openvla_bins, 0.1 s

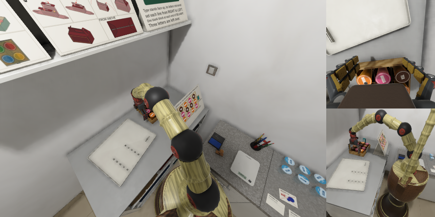R -210 61 1062, 0 66 75, -66 -57 49, 132. Base. Camera 1751, 0 -65 -76

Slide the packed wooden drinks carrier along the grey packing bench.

129 133 134 128 128 128 255 128 128 128
